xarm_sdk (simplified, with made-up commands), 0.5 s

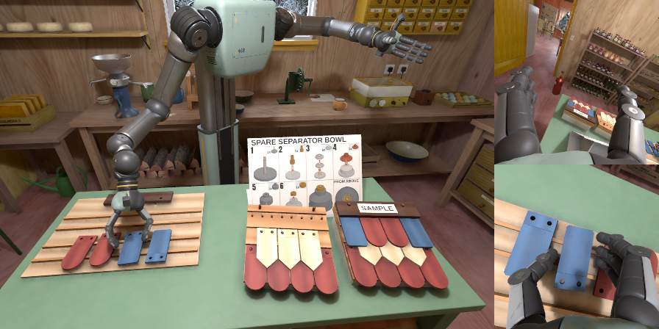R 290 -669 61, 50 -35 -79, -33 -92 20, 60, tips 0 -40 145, 23 38 146, 0 38 147, -23 39 146. L 626 264 542, 84 -54 -7, -50 -81 30, 126, tips 0 76 145, 23 -74 147, 0 -74 147, -23 -74 147. Base. Camera 902 -771 654, -60 59 -54, 70 72 0
right.set_servo_cartesian([290.5, -668.9, 61.3, 165.7, -35.0, -11.4])
right.set_gripper_position(406)
right.move_thumb(0.0, -39.8, 145.1)
right.move_index(23.0, 38.4, 146.4)
right.move_middle(0.0, 38.1, 146.7)
right.move_ring(-23.0, 38.8, 146.5)
left.set_servo_cartesian([625.9, 264.1, 542.2, 103.1, -71.9, 44.9])
left.set_gripper_position(850)
left.move_thumb(0.0, 75.7, 144.9)
left.move_index(23.0, -74.0, 146.5)
left.move_middle(0.0, -74.0, 146.5)
left.move_ring(-23.0, -74.0, 146.5)
base.move(0.0, 0.0, 0.0)

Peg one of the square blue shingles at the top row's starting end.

right.set_servo_cartesian([290.8, -669.0, 35.5, 165.7, -35.1, -11.4])
right.set_gripper_position(326)
right.move_thumb(0.0, -33.5, 145.1)
right.move_index(23.0, 31.8, 146.4)
right.move_middle(0.0, 31.6, 146.7)
right.move_ring(-23.0, 32.2, 146.5)
left.set_servo_cartesian([625.9, 264.1, 542.2, 103.0, -71.9, 45.0])
left.move_index(23.0, -74.1, 146.5)
left.move_middle(0.0, -74.1, 146.5)
left.move_ring(-23.0, -74.1, 146.5)
base.move(0.0, 0.2, 0.0)
